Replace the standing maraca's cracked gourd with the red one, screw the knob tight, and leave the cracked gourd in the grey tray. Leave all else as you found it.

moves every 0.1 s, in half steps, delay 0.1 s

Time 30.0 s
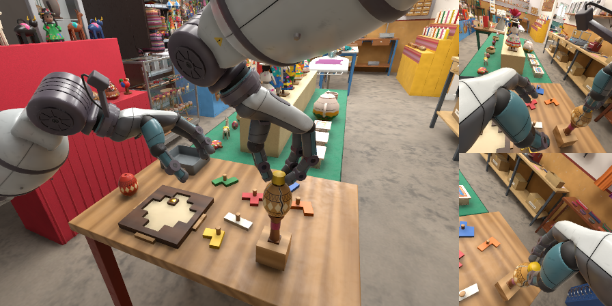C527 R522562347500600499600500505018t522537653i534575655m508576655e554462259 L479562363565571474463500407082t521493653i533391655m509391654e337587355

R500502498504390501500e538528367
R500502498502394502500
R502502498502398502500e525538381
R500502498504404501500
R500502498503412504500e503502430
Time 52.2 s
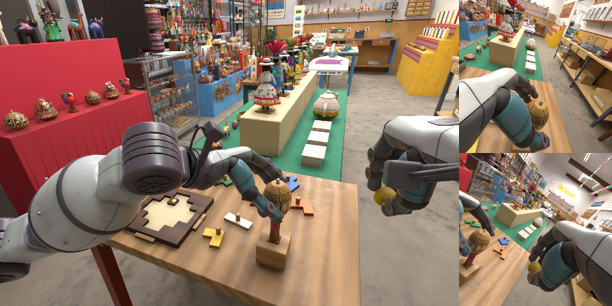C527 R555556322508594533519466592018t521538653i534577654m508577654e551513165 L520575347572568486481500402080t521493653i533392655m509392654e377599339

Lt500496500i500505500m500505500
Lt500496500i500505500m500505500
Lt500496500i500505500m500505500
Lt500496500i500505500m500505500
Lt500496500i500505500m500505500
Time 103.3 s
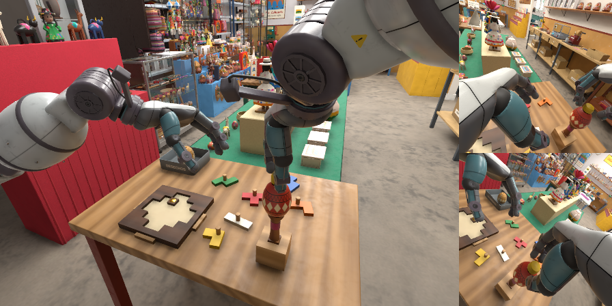C527 R521562346500600500506500600039t522528653i534587654m509588655e557454225 L486563371558571461445500417078t522492654i534393655m509393655e335575366

Rt500504500i500496500m500495500
Rt499504500i500496500m500495500
R500502500t499504500i500496500m500495500
Ri500496500m500495500
Rt500503500i500496500m500495500
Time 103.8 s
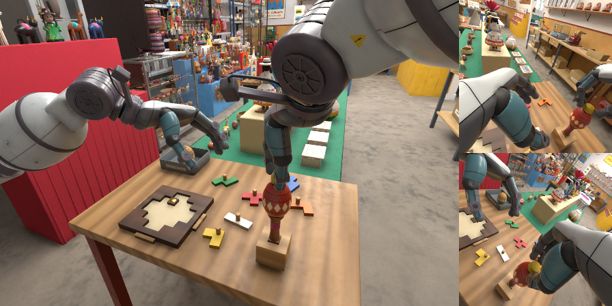C527 R521562346500600500506500600028t521534653i534582654m509581655e557454225 L485563371558571461445500417078t522492654i534393655m509393655e335575366

Rt500503500i500496500m500495500
Rt500504500i500496500m500495500
Rt500499500i500496500m500500499
Ri500495500
R500500500t501507499i500498500m500496499
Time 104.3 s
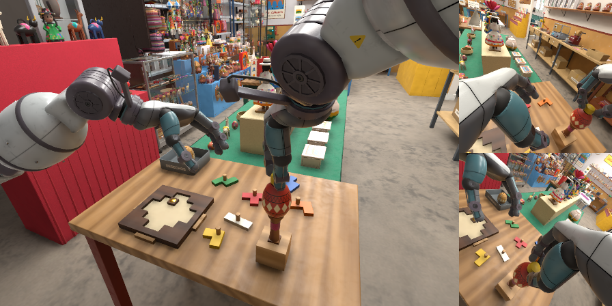C527 R521562346500600500506500600023t521534653i534577655m509577655e557454225 L485563371558571461445500417078t522492654i534393655m509393655e335575366

Rt501514497i499497498m499493498
hold
Rt501513496i499495498m500493497
R500500500500506500500t501512497m500493498
R500500500500520500500
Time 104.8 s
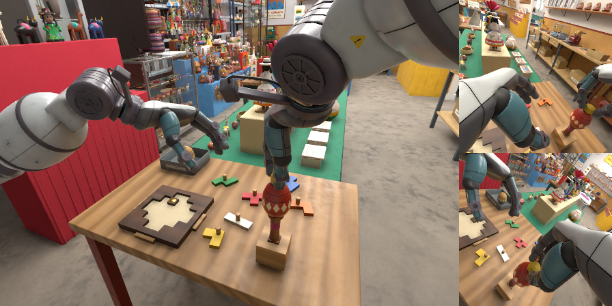C527 R521562346500600500507500600019t522537653i534577654m509576654e557454225 L485563371558571461445500417078t522492654i534393655m509393655e335575366

R500500500500542500500e513532504
R500500502500568500500t501512497m500492497e515540524
R502500502500586500500t501514496i499494498
R500500502502598500500t501516495i499493498m499491496e486488588
R498500502500606498500t501517495
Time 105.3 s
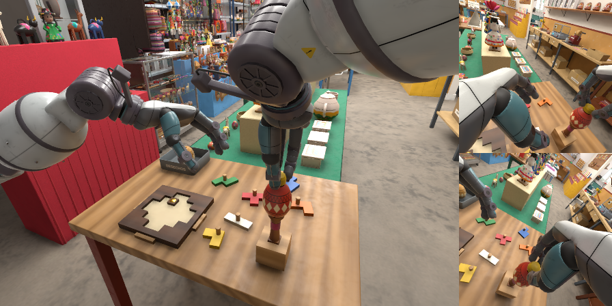C527 R522562346499600500555501583019t522537653i534576654m509576655e559459230 L486563371558571461445500417078t522492654i534393655m509393655e335575366

R498500502500610498500e465474629
R498500502498612498500
R500502502498612498500e458488624
R500500500498610498500
R500500500496610499500e463506596
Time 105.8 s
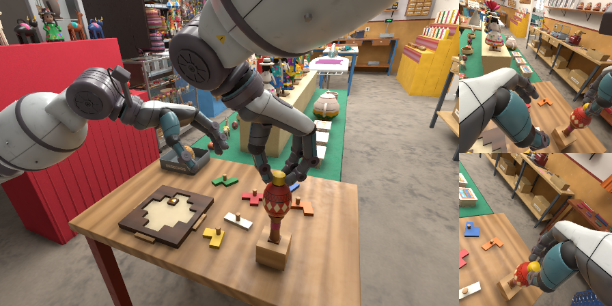C527 R522562347499600502600501502018t522537653i534576654m508576654e551454258 L485563371558571461445500417078t522492654i534393655m509393655e335575366

R500500500496612499500
R500502500496612501500e478524567
R500500500496610501500e491538549
R502500500496610501500
R502502500498610502500e504536520
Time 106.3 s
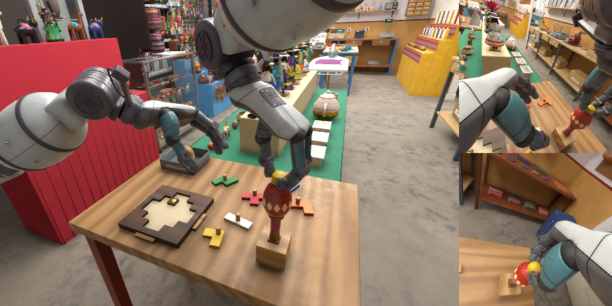C527 R522562346500600501558501418018t522537653i534576654m508576654e545459276 L485563371558571461445500417078t522492654i534393655m509393655e335575366

R500500500498612502500
R500502498498612502500e517530491
R500502500498610502500
R500500500501610504500e529524460
R502500500501612504500
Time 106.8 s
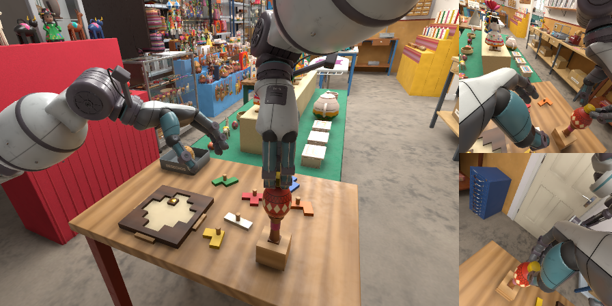C527 R522562346501600500465500406018t521537653i534576654m508575654e548466276 L485563371558571461445500417078t522492654i534393655m509393655e335575366

R502500500501612504500e537516428
R502500500500612502500
R502500500503612504500
R500500500503612504500e533500394
R500500500503612504500
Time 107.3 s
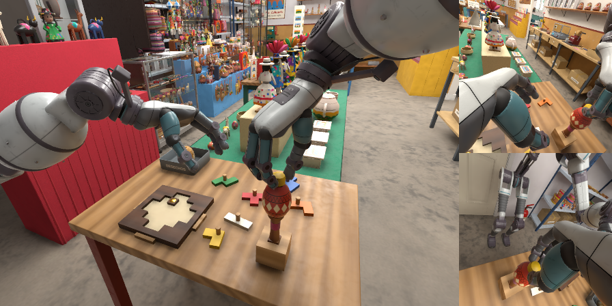C527 R521562346501600499403501477018t521537653i534576654m508575654e556467258 L485563371558571461445500417078t522492654i534393655m509393655e335575366

R500500500503610504500e520486388
R502500500504610501500
R500500498504604501500e498458413
R498500498504598501500
R498500500504570501500t500516496i498492498
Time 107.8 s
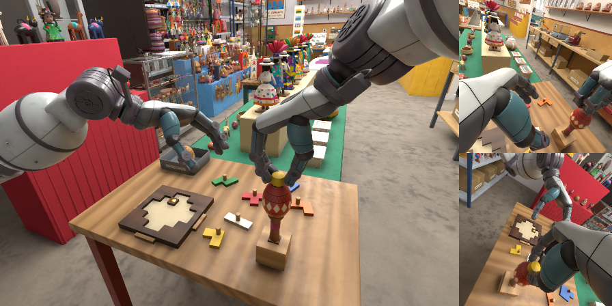C527 R521563346501600498424501565018t521537653i534576654m508575654e559460235 L485563371558571461445500417078t522492654i534393655m509393655e335575366

R500500500504534501500
hold
R502500502502502500500
hold
R500500500
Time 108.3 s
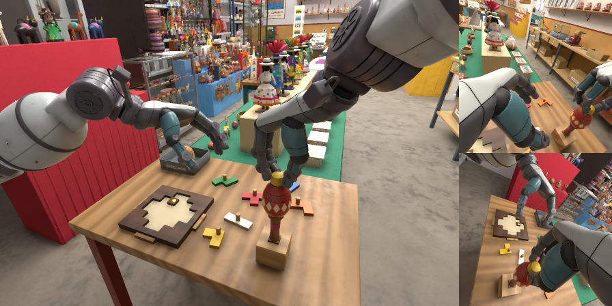C527 R521562346500600500442500581018t520537653i533576654m508575654e555451231 L486563371558571461445500417078t522492654i534393655m509393655e335575366

Rt501510497i499496498m500493497
Rt501505499i500498499m500497499
R500500500500498500500t500501500i500500501m500499500
R500500500500492500500t499500500i500500501m500501500
R500502500500484500500t499500500i500501500
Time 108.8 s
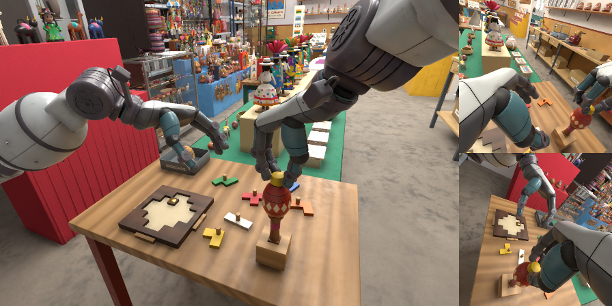C527 R521562346500600500441500580021t520536653i534577655m508576655e555451231 L485563371558571461445500417078t522492654i534393655m509393655e335575366

R502502502500462500500t500500499m500501499
R502502502500432500500t500499500i500502500m500502500
R502502502498408500500t500495500i499506500m500507500e520572551
R502500502498394500500t501491500i500510499m500510500
R501500504498388500500t501493500i500507500
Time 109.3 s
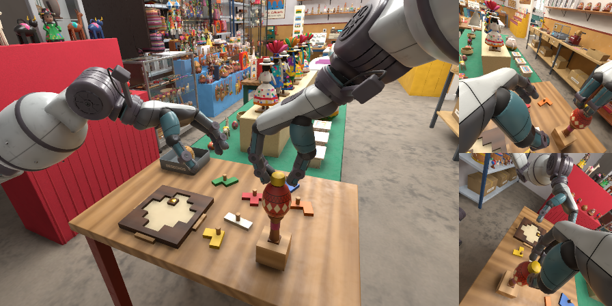C527 R522563346501600501408500540030t520532653i533582655m508582654e560464235 L486563371558571461445500417078t522492654i534393655m509393655e335575366

R497498505498384500500t501498500m501504500e480518613
R496500501498384498500
R498502500498384498500e468508610
R500502500497384496500
R500502500497382496500e462494589
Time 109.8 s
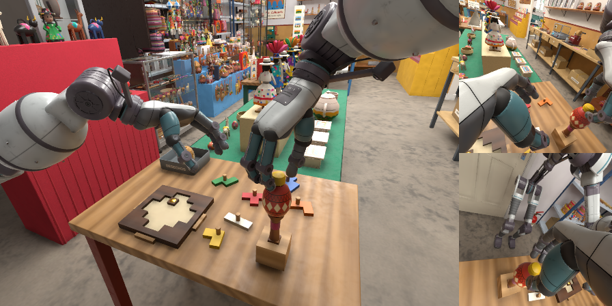C527 R522562346499600502413500452039t521528653i534587655m509588654e556469260 L485563371558571461445500417078t522492654i534393655m509393655e335575366

R498498502497382496500
R498500500497384496500e466484559
R498498500497384494500
R500500500499384494500e480476522
R500500500499384496500
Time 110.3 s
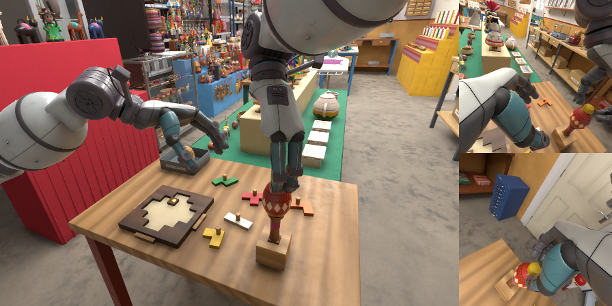C527 R522563346499600500507500400039t521528653i534587655m509588654e548466276 L485563371558571461445500417078t522492654i534393655m509393655e335575366

R500500500499384496500e496476491
R500496500501382496500
R498498500502382498500
R500498500502384498500e519474439
R498498500502384498500
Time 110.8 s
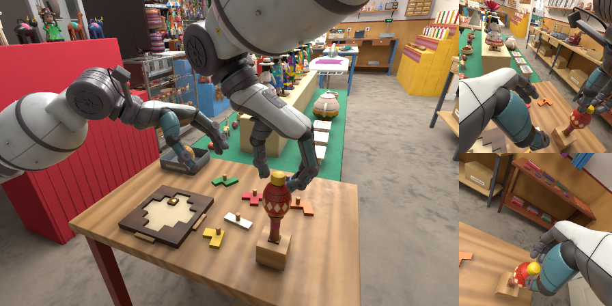C527 R522562347499600499589500454039t521528653i534587655m509588654e547459273 L485563371558571461445500417078t522492654i534393655m509393655e335575366

R500500500504384497500e537496404
R500498500504384499500
R500500498502396500500e540514387
R498498498502438500500
R498500498504476501500
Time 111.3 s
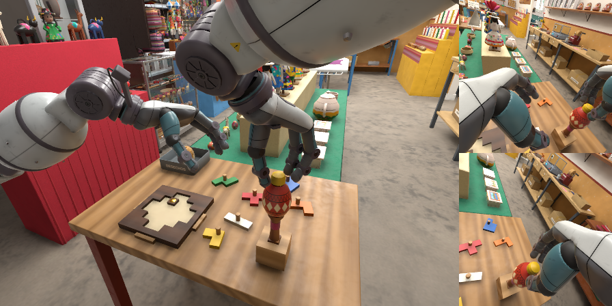C527 R522562347501600499589500546039t521528653i534587655m509588654e555458250 L486562371558571461445500417078t522492654i534393655m509393655e335575366

hold
hold
Rt500503500i500496499m500498500
R500500500t500506500i500494499m500496500
Ri500495500m500496500
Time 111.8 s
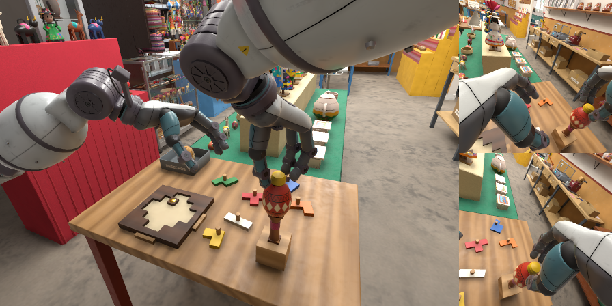C527 R521562347500600500587500550036t521530653i534585654m509586654e556459246 L485563371558571461445500417078t522492654i534393655m509393655e335575366

Rt500504500i500496500m500496500
Rt500504500i500496500m500496500
Ri500496500m500496500
Rt500504500i500496500m500496500
R500500500500504500500t500499500i500501500m500496500
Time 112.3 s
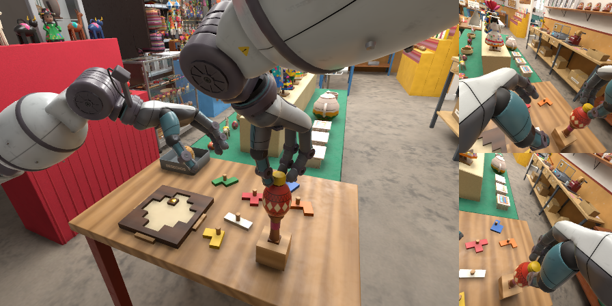C527 R521562347500600501587500550023t521536653i534579655m509580654e556459246 L485563371558571461445500417078t522492654i534393655m509393655e335575366

R500500500500516500500i500501500m500495500
R500502500498534500500t500505499i500497500m500499500
R500502502498562500500t501516496i499492498m499496498e479496571
R500502502498588500500t502524493i498489497m499493496
R498502502500602500500t503523492i498489496m499491495
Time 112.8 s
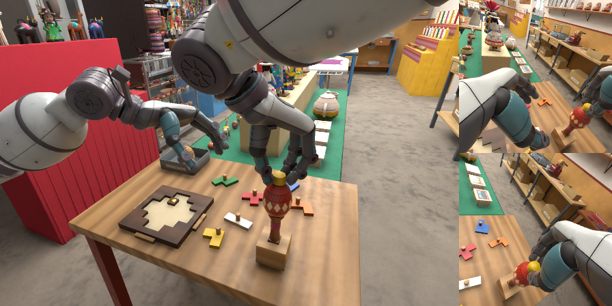C527 R522563347499600501598501520019t520538653i534577655m509577654e554458253 L485563371558571461445500417078t522492654i534393655m509393655e335575366

R498500502498606500500t504523493i498488496m500491496e466504590
R500500500498606500500t505522493e472518578
R500500500496606501500
R500500500496604501500e483524552
R500500500496604501500
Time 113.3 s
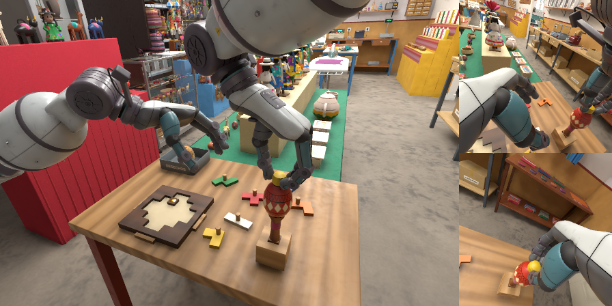C527 R522563347500600501575501433018t520539653i534577654m509577654e547460273 L485563371558571461445500417078t522492654i534393655m509393655e335575366

R500500498498606500500e500530520
R500500500498606502500
R502500498498606502500
R502500500498604502500e519524480
R500500500500604502500
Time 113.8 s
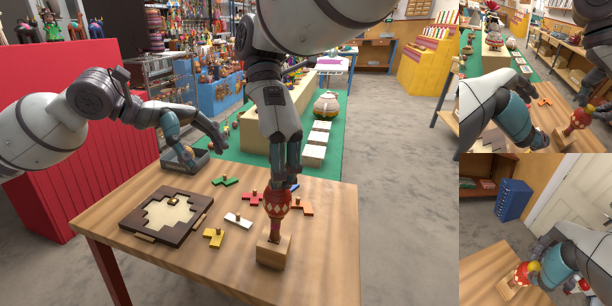C527 R521563347501600500501500400018t520539653i534577654m509577654e547466277 L485563371558571461445500417078t522492654i534393655m509393655e335575366

R500500500501602504500
R502500500501590504500e527512450
R502500500501574504500
R500500500500564502500
R500500500500560502500e523508447
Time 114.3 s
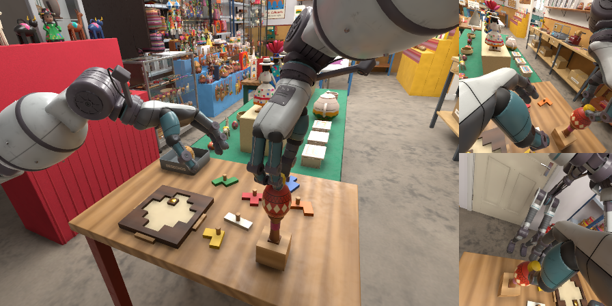C527 R522563347501600500424500435018t520539653i534577654m509577654e553469268 L485563371558571461445500417078t522492654i534393655m509393655e335575366

R500500500502560502500
R502500500502560502500
R500500500502562502500
R500500500502562502500e519502437
R500500500502562502500t506522493
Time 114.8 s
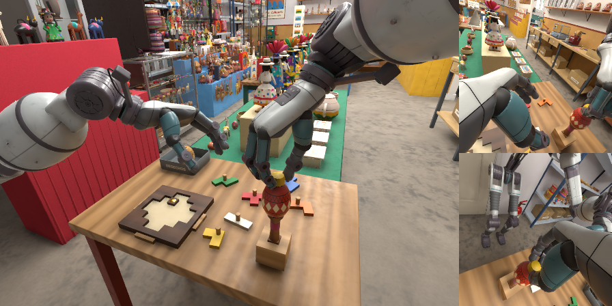C527 R521563347501600499403501477018t520539652i534577654m509577654e557469256 L485563371558571461445500417078t522492654i534393655m509393655e335575366

R500500500502562502500
R500500498502562502500
R500500498502560502500e510494435
R500500498502560502500
R500500500502558502500
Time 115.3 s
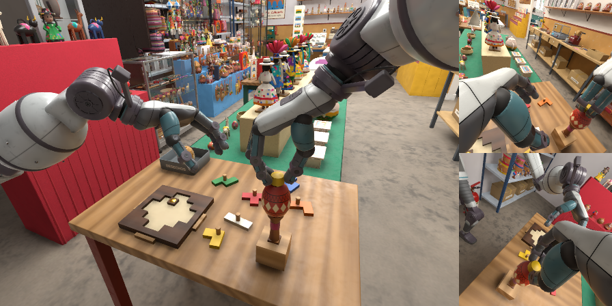C527 R521563347501600499406501534018t519539652i534577654m509577654e560467241 L485563371558571461445500417078t522492654i534393655m509393655e335575366

R498500500504538501500
R498500500t509522493i498488496m499490496
R500500502502504500500
hold
hold
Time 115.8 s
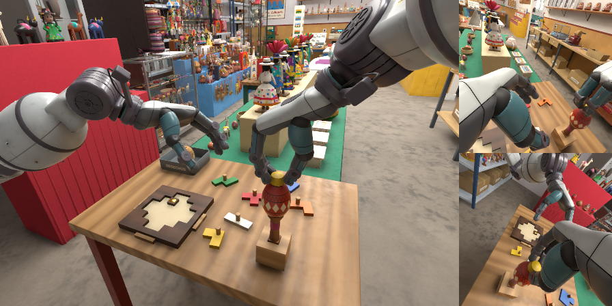C527 R521563347500600500416500554017t518539652i535576654m509577654e560465234 L485563371558571461445500417078t522492654i534393655m509393655e335575366

hold
R498500500500500500500t506512497i498493498m500494498
Rt501501500i500499500m500499500
R500498500500498500500t500499500i500501500m500501500
R500498500
R500492500t501500500i500501500m500501500
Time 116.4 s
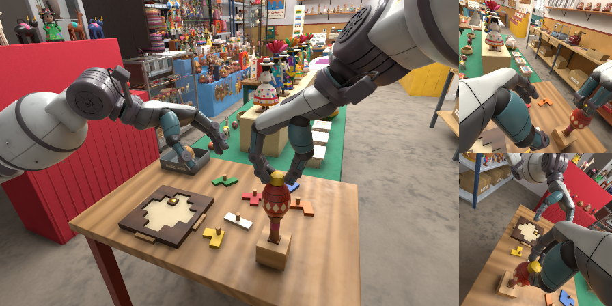C527 R521563347500600500415500553021t518537653i535578655m509578654e560465234 L485563371558571461445500417078t522492654i534393655m509393655e335575366

R500484500i500501500m500501500
R500476500t501496500i500504500m500505500
R502470498t502492500i499509500m500508500
R508458486506496497500t502489500i499511500m500511500e500494467
R516448475511494494500t502489500i499512500m500511500e503498440
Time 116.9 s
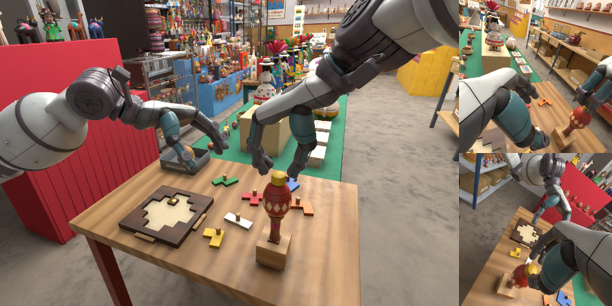C527 R521557346500600500415500553034t519531653i534585655m509585654e560463233 L485563371558571461445500417078t522492654i534393655m509393655e335575366

R527456458520490488500t501489500i500511500m500511500
R535468447523488483500
R539482438525488481500i500504500
R540486440527488481500
R540488440527488481500
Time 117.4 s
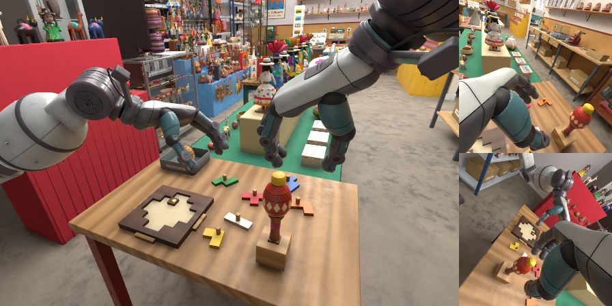C527 R530548335512597520411502545059t521519653i534598655m509598654e561466211 L485563371558571461445500417078t522492654i534393655m509393655e335575366

R540490440525488479500e496576389
R537488446521488480500
R530492456517490483500
R518494474
hold
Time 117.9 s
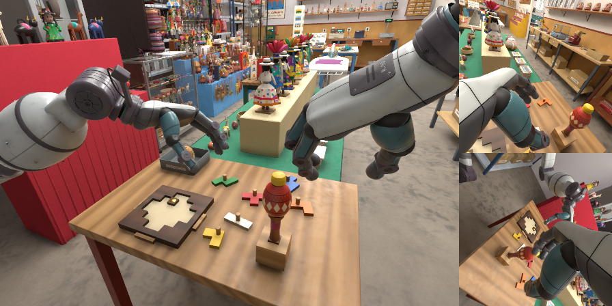C527 R539545323524588541407508537060t521518653i534598655m509598654e559484185 L485563371558571461445500417078t522492654i534393655m509393655e335575366

R500500502500500500500
hold
hold
R500500498
hold
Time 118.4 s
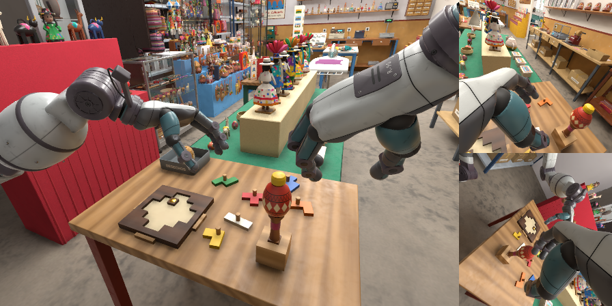C527 R539545323524588542407508537060t521518653i534598655m509598654e559486183 L485563371558571461445500417078t522492654i534393655m509393655e335575366

hold
R502500498
hold
hold
hold
hold
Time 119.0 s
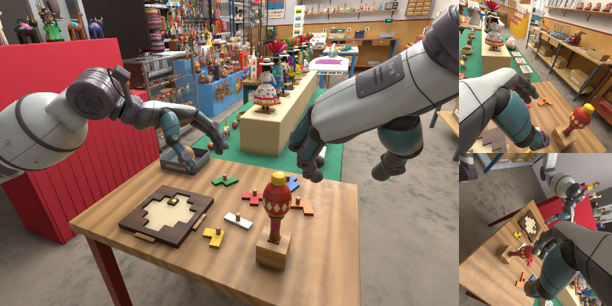C527 R539545322524588541407508537060t521518653i534598655m509598654e558486182 L485563371558571461445500417078t522492654i534393655m509393655e335575366

hold
hold
hold
hold
hold
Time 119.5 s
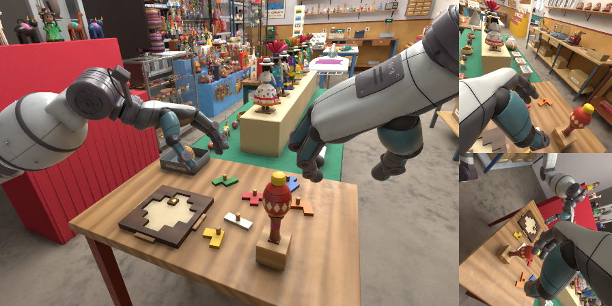C527 R539545322524588541407508537060t521518653i534598655m509598654e558486182 L485563371558571461445500417078t522492654i534393655m509393655e335575366

hold
hold
hold
hold
hold
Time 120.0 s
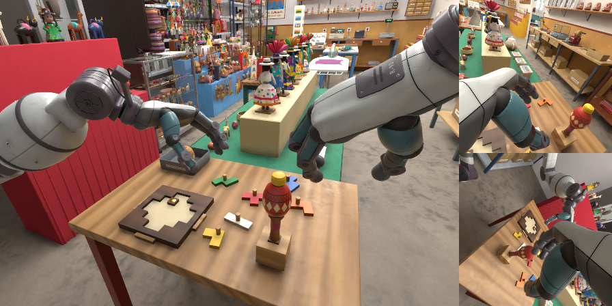C527 R539545322524588541407508537060t521518653i534598655m509598654e558486182 L485563371558571461445500417078t522492654i534393655m509393655e335575366

done
